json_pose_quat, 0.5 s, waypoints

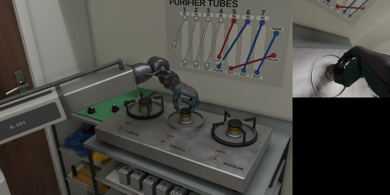R 719 -449 134, 0 1 -100, 71 -70 -1, 36, tips 14 18 122, 24 68 123, 6 69 123, -8 29 64, -17 31 56. Base. Camera -216 -939 706, 73 53 -44, 56 -82 -7
{"arm": {"position": [0.719, -0.449, 0.134], "rotation": [0.004, -0.923, -0.384, -0.002], "gripper": 0.036, "thumb": [0.014, 0.018, 0.122], "index": [0.024, 0.068, 0.123], "middle": [0.006, 0.069, 0.123], "ring": [-0.008, 0.029, 0.064], "little": [-0.017, 0.031, 0.056]}, "base": [0.000, 0.000, 0.000]}

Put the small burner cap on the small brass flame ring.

{"arm": {"position": [0.720, -0.448, 0.145], "gripper": 0.039, "thumb": [0.014, 0.016, 0.122], "index": [0.024, 0.069, 0.123], "middle": [0.006, 0.071, 0.123], "ring": [-0.008, 0.030, 0.064], "little": [-0.016, 0.031, 0.057]}}
